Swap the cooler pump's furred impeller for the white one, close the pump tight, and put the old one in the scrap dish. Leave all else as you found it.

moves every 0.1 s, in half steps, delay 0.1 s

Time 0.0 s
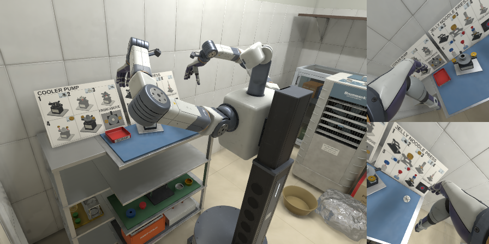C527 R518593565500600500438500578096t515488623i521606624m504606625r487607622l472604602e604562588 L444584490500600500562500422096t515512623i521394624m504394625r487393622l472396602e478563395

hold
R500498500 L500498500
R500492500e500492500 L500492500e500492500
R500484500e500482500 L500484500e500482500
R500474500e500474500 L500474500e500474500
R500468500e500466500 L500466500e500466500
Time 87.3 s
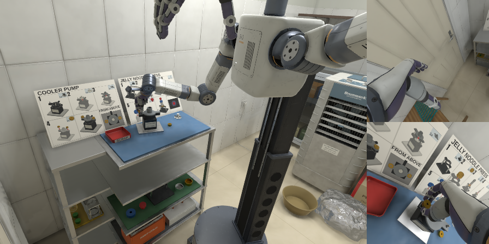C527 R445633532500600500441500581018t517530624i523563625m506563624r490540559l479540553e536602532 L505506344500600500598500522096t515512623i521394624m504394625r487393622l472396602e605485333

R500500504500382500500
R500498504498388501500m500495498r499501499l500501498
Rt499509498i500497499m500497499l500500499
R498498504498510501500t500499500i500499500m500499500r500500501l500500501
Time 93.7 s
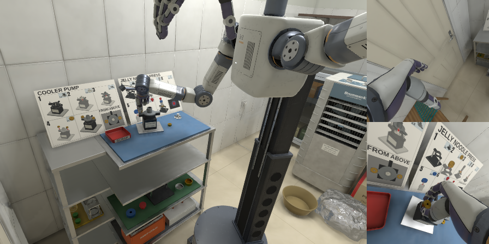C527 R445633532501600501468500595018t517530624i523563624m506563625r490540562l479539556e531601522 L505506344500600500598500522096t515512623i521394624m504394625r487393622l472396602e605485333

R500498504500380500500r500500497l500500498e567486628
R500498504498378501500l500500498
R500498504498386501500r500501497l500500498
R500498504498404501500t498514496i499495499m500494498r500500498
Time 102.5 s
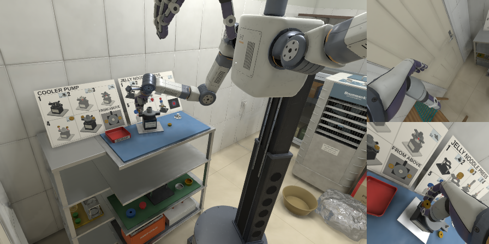C527 R445632532501600501441500580018t517530624i523562624m506562624r490541558l479540553e536602531 L505506344500600500598500522096t515512623i521394624m504394625r487393622l472396602e605485333

R501500502498382501500e548462631
R499500503498388501500i499494498r499501499l500501499
R500498504498414501500
R499498503498456501500
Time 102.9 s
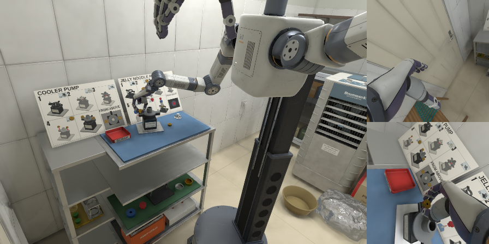C527 R445632532501600501401500514018t517530624i523563625m506563624r490542557l479541552e545596556 L505506344500600500598500522096t515512623i521394624m504394625r487393622l472396602e605485333

R499498503498486501500t498517495i499492498r500501499l500501499
hold
hold
R499500503500502500500t498513496i499494498m500494498
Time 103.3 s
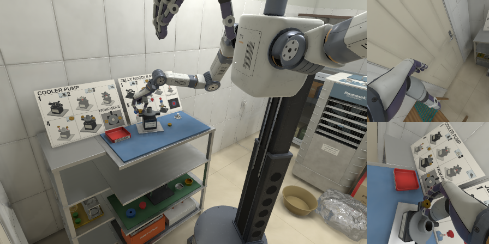C527 R445632532500600500400500503018t517530624i524563625m507563624r490543556l478542551e546592562 L505506344500600500598500522096t515512623i521394624m504394625r487393622l472396602e605485333

R499500503500512500500t499504499i500498500m500498500
R499500503500540500500t500499500i500501500m500501500
R498500501500572500500t500497500i500503500m500503500
R497500499500598500500
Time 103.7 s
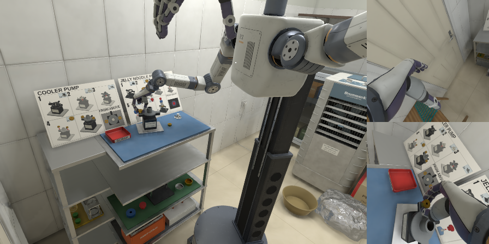C527 R445632533500600500402500521021t517528624i524565625m507564625r490543556l478542551e546594559 L505506344500600500598500522096t515512623i521394624m504394625r487393622l472396602e605485333

R497500499500610500500
R498500497502614499500e444524379
R498500497502616499500
R496500498502616499500t501501500
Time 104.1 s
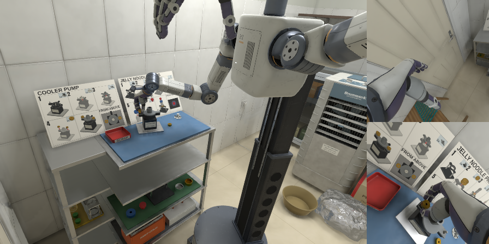C527 R445632533500600499444501583025t516526624i524566625m507567625r490543556l478542551e540602536 L505506344500600500598500522096t515512623i521394624m504394625r487393622l472396602e605485333

R496500498502616499500
R497500499502610499500e415462422
R499500498502598499500t499500500i500497500m500497500r500497510l501497509
R499500498501564497500t499505499i499499500m499498500l501497508
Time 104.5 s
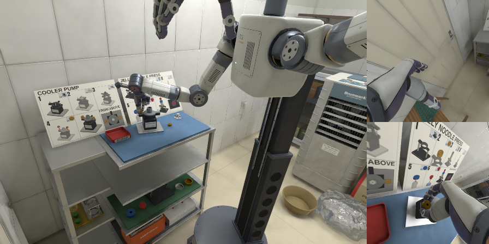C527 R445632533500600500520500598025t517526624i524566625m507567625r490543556l478542551e524598516 L505506344500600500598500522096t515512623i521394624m504394625r487393622l472396602e605485333

R499500498501524497500t499512497i499496499m499495498r500499506l501498505
R501498502500472500500t501519495i499493498m499492497r500501498l500501498
R501498502500428500500t501517495i499492498m500491497r500500497l501500497
R504496502500400500500t501517495m500491497r500500497l501500498e577540569
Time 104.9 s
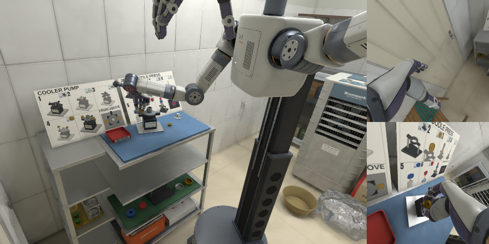C527 R444632532500600500525500597018t517531624i524563624m506564625r490541562l479540557e519595512 L504506344500600500598500522096t515512623i521394624m504394625r487393622l472396602e605485333

R504496502500388500500r500500497l501501498
R502498503500382500500t499517494l500500498
R502496503501378502500r500501497l500500498e579508613
R502496503499376503500t497518494r500501497l500500498
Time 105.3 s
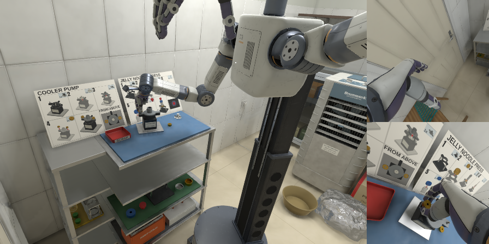C527 R445632532501600500450500587017t518530624i523562624m506563625r490540559l479540554e534602527 L505506344500600500598500522096t515512623i521394624m504394625r487393622l472396602e605485333

R503494505498380501500
R502494506498384501500e536456631
R500494504499398503500t497517494r500501499l500501499
R499496506499434503500
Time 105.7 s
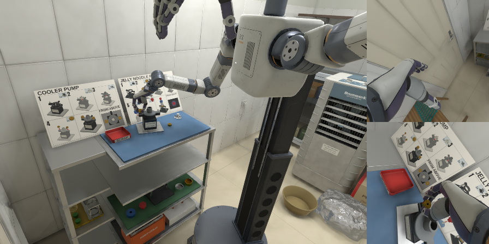C527 R445632532501600501403501523017t518531624i524562625m506564625r490541557l479540552e545598552 L505506344500600500598500522096t515512623i521394624m504394625r487393622l472396602e605485333

hold
Rr499501499l500501499
hold
R499498506
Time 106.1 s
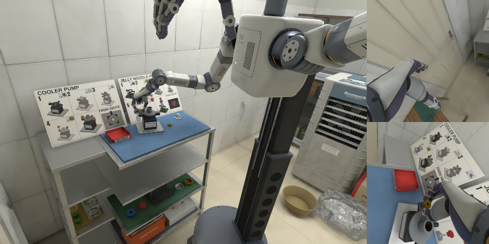C527 R445631532500600500400500503017t517531624i524562625m506564625r490542556l478542551e546593561 L505506344500600500598500522096t515512623i521394624m504394625r487393622l472396602e605485333

R499490506
R499474506
R501466494500506500500
R506472475500520500500
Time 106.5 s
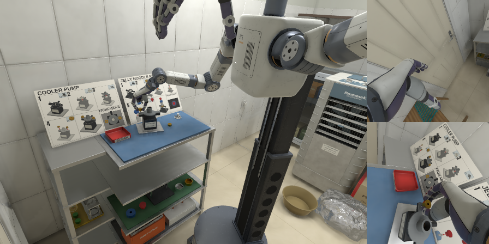C527 R445629533500600500400500504017t516531623i523562625m506565625r490543556l478542551e546593562 L505506344500600500598500522096t515512623i521394624m504394625r487393622l472396602e605485333

R509488454500530500500t499509497i499497499m500492497
R509498447500536500500t500510497i499496499
R511508443500538500500t500513496m500490496
R510514444500538500500t501515496i499494499
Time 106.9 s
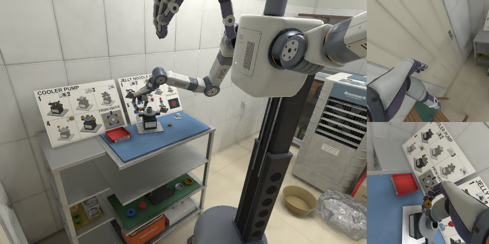C527 R447627524500600500403500525018t514531623i523562625m506565625r490543556l478542551e545597554 L505506344500600500598500522096t515512623i521394624m504394625r487393622l472396602e605485333

R510520449502538499500t501516495i499494498m500489496
R509526451502538499500
R509530454500538500500
R509534454500538500500t501510497i500498499m500492497e492510443
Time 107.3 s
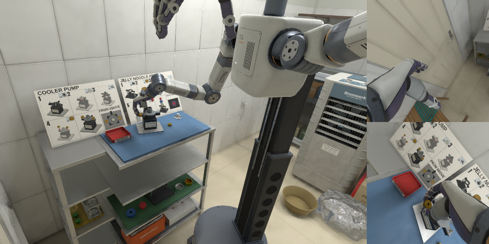C527 R449631514500600500413500550017t514531623i523562625m506565625r490543556l478542551e543603538 L505506344500600500598500522096t515512623i521394624m504394625r487393622l472396602e605485333

R509536459500536500500e484504460
R508540464502536499500e481500470
R507546470502538499500t501511497i499496499e477498472
R504548473500538500500t501513496m499491496e476496473
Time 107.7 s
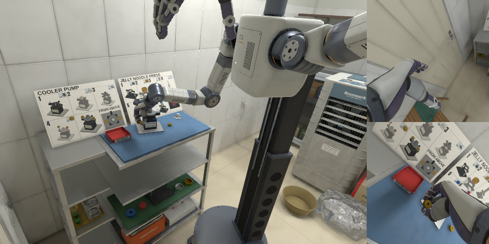C527 R451639505500600500430500571018t515531624i524563624m507565625r490543556l478542551e541604529 L505506344500600500598500522096t515512623i521394624m504394625r487393622l472396602e605485333

R504550476500538500500i499495499e475496476
R504552481500536500500e478496469
R501552487500536500500t501515496e483496461
R502556492500538500500t501516495i499495498m500490496
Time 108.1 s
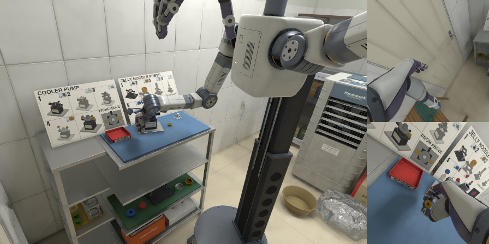C527 R451649501500600501451499587017t516531624i523562625m506565625r490543556l478542551e536603523 L505506344500600500598500522096t515512623i521394624m504394625r487393622l472396602e605485333

R501550494500532500500i499494498
R502544496500520500500
R500530500500510500500
R501518502
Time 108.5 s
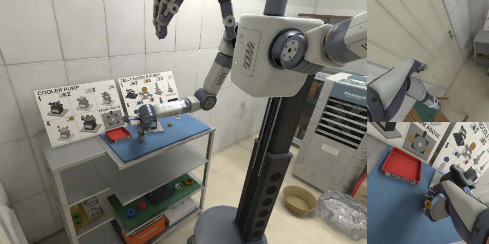C527 R452659500500600500468500595017t516531624i523562624m506565625r490543556l478542551e534602515 L505506344500600500598500522096t515512623i521394624m504394625r487393622l472396602e605485333

R500510500t500508498i499497499m500495498
Rt501500500i499500500m500499500
R500502500t500498500i500502500m500502500
Rt500496500i500504500m500504500
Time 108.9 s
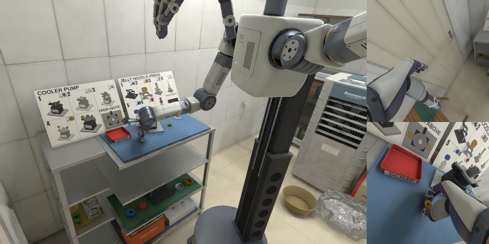C527 R452661500500600501469500595019t516530624i523563625m506565625r490543556l478542551e533602514 L505506344500600500598500522096t515512623i521394624m504394625r487393622l472396602e605485333

hold
hold
Rt500498500
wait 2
R502502499
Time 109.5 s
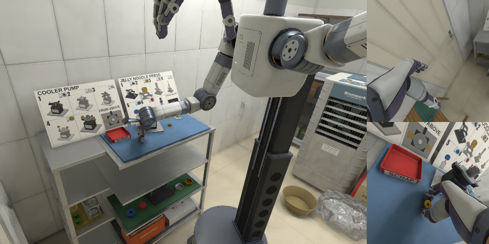C527 R452661500500600501469500595026t516527624i523566625m506569625r490543556l478542551e533602514 L505506344500600500598500522096t515512623i521394624m504394625r487393622l472396602e605485333

Rt500499500
hold
R501502497
hold
Rt499498500
R500498500
R502482499
R500462500t500497500i500504500m500502500r500499502l500499501
